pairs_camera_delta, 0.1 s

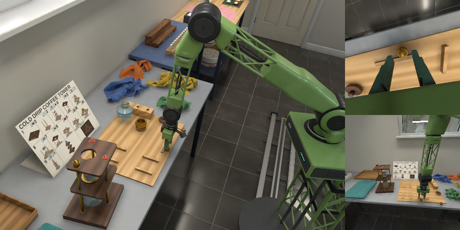R -24 164 1623, -11 77 63, -34 56 -75, 41. Base. Camera 1189, 10 -77 -63

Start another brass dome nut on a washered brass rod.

position x=-1 y=+15 z=+13 rotation rx=+0.0 ry=+0.0 rz=+0.1 | base forward=+0 left=+0 turn_left=+0.0
